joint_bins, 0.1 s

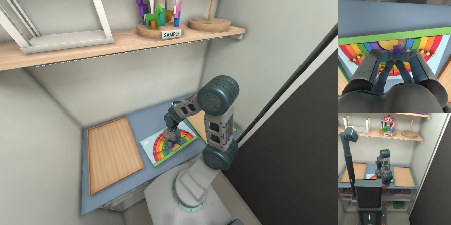R joints 74 -96 13 138 1 30 -25, 353 -61 81, 1 -1 -100, 67 74 0, 7, tips 0 -13 157, 12 0 157, 0 13 157, -13 0 157. Torso joints 574. Base. Camera 12 128 787, 62 -30 -73, -44 -90 0

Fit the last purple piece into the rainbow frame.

128 126 129 130 128 124 135 0 128 128 128 128 128 128 128 128 128 128 128 128 128 128 128 128
